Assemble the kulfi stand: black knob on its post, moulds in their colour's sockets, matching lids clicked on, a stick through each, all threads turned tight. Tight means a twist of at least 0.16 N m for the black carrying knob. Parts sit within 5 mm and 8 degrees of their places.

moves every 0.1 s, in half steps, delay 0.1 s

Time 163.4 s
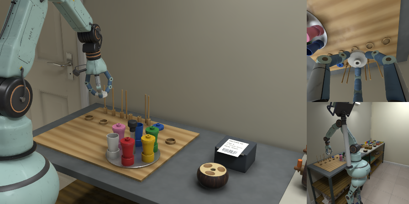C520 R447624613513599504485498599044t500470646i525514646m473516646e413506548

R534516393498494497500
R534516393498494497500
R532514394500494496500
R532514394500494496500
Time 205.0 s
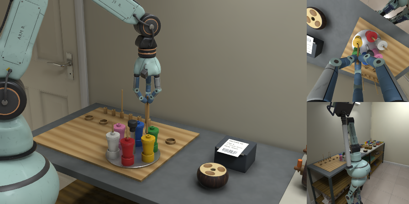C520 R496605547500600500418500558003t500490647i508505646m492505646e424499521

R501504502501500497500
R503508501
R501510502501500497500
R500510500
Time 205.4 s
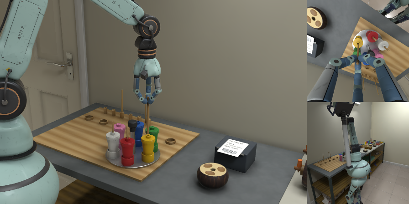C520 R496606547502600500418501558003t500490647i508505646m492505646e424499521

R500510500
R500512500
R500508500
hold
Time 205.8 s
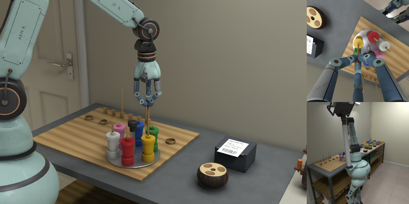C520 R496608547502600500418502558003t500490647i508505646m492505646e425500521

hold
R500516500
R500534500
R501552502
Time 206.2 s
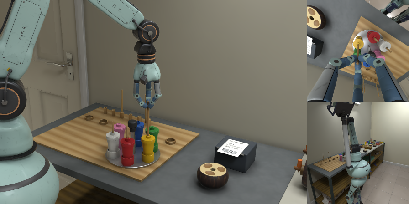C520 R496612547502600500418502558003t500490647i508505646m492505646e426500522

R503560501
R500560500
R500556500
R500544500
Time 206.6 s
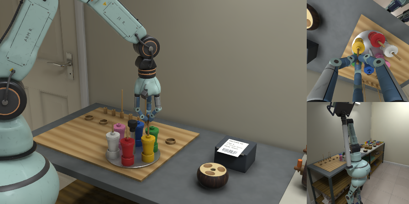C520 R496625547502600501418501558003t500490647i508505646m492505646e433504524

R500534500
R500522500
R500516500t500503498i497498499m503497498
R500508500t500501499i499499499m501499499
